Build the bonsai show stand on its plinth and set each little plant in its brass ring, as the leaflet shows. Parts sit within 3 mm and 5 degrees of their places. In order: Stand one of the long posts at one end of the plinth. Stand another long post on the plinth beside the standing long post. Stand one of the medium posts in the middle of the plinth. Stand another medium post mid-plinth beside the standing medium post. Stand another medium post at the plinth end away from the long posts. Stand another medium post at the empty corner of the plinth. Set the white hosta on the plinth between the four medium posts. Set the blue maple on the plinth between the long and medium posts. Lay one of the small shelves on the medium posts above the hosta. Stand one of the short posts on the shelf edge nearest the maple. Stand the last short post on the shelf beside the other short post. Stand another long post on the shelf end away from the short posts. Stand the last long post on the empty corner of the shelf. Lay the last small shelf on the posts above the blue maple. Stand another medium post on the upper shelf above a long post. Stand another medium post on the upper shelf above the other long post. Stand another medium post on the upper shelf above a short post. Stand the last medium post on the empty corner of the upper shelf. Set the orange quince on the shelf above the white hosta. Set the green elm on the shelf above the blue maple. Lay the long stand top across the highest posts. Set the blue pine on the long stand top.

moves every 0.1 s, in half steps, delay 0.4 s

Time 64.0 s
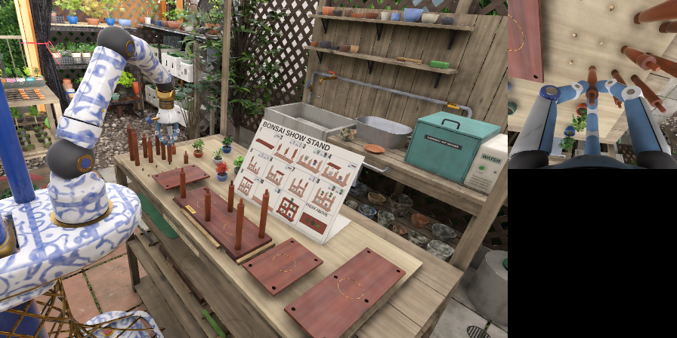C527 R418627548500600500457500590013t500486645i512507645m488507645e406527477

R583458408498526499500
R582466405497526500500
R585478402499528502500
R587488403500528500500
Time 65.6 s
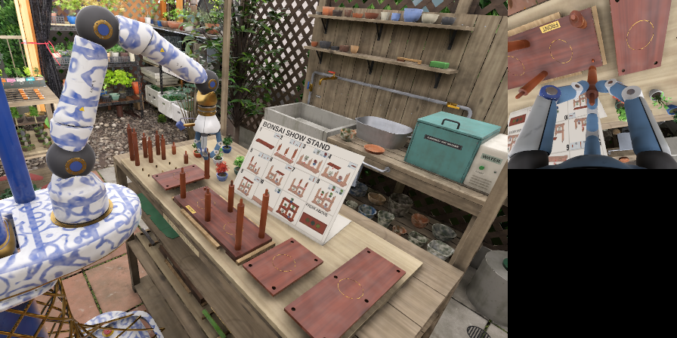C527 R466615494500600500507500600013t500486645i512507645m488507645e409516449

R488518495
R488530495502500501500
R490538496500500503500
R497538500
R503530503
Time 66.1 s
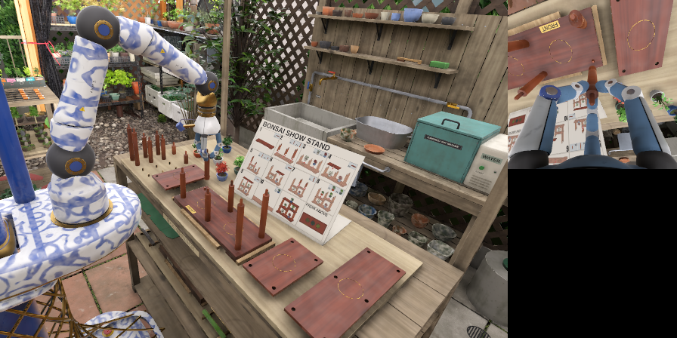C527 R466616494500600500507500600013t500486645i512507645m488507645e409516449

R504522501
R504516501
R502512501
R500510500
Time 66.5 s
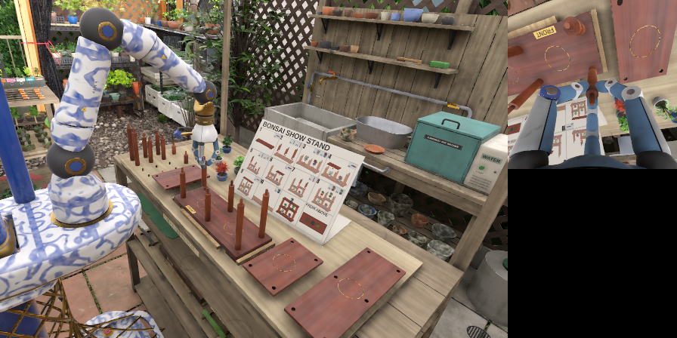C527 R464623494499600500507500600013t500486645i512507645m488507645e411517450

hold
R498502499
hold
hold
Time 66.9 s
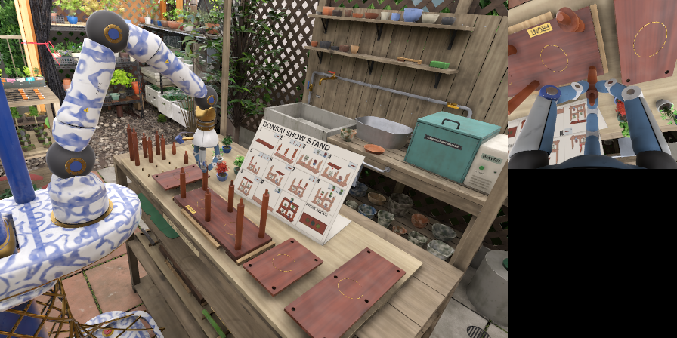C527 R465627494499600500507500600013t500486645i512507645m488507645e413518452

R500500500t500511494i486491491m514492492
R500498500t500504499i495497498m505497498
Rt500499500i501500500m499500500
R500498500t500499500i501501500m499501500
Rt500498499i501501499m499501499
Rt500498499i501501499m498501499
Rt500494500i505503500m495503500
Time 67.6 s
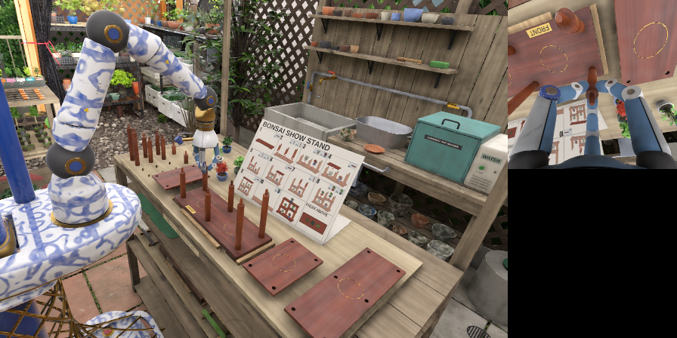C527 R465627494499600500507500600015t500484646i513507646m487508646e413518452

Rt500492501i508505501m492504501
Rt500493501
hold
hold
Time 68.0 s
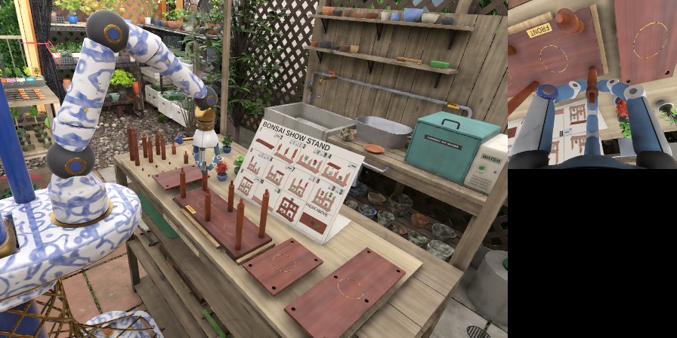C527 R465627494499600500507500600020t500481645i515509645m484509645e413518452

R500492500t500499500i501500500m499501500
R500480500t500498500i502501500m499501500
R499458507500502500500t500493500i506503500m494504500
R500436518500504500500t500488500i511506500m489506500
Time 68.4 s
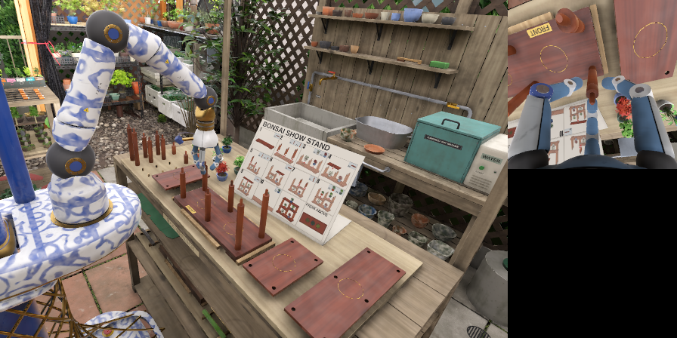C527 R465627494499600500507500600035t500474646i522513646m478512646e413518452

R502436552500510500500t500484500i514508500m486508500
R505452592500516500500t500482500i516509500m484509500
R508476623500522500500i512507500m488507500e523528568
R508496634501524498500
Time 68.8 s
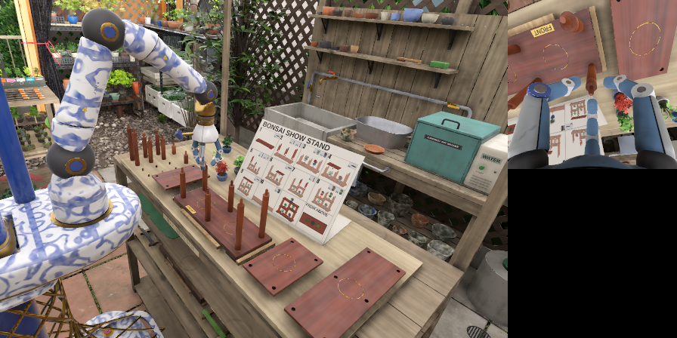C527 R465619496499600500508500600047t500468646i527516646m473516646e410516450

R506514637501522498500
R506528634501522498500
R505540631501520498500
R506548627503520497500
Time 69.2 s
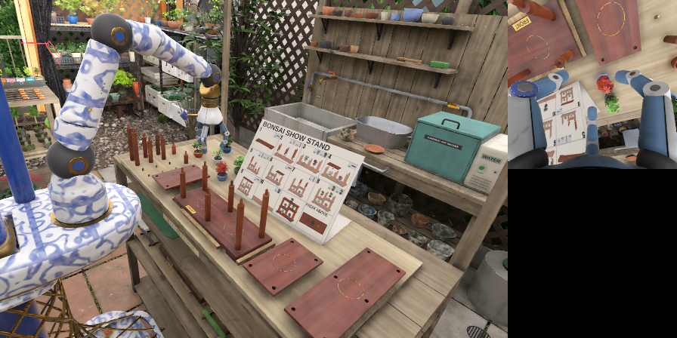C527 R466612518499600500522500598082t500451646i542524647m458524646e415522462

R506550616503518497500
R505548602503516500500
R504540572503510500500
R503532539
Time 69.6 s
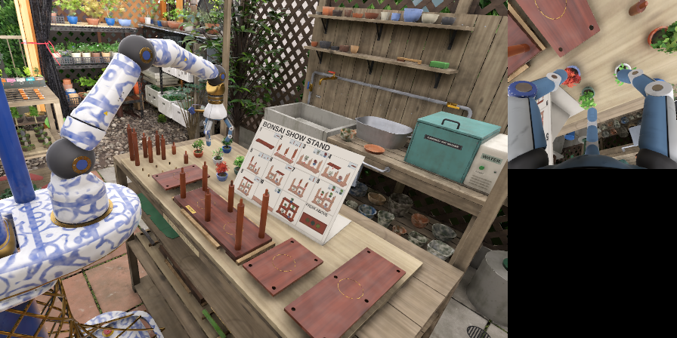C527 R467618542499600499534501594084t500450646i543525646m457525646e420532477

R501522514503502497500
R500516503
R502510501
hold
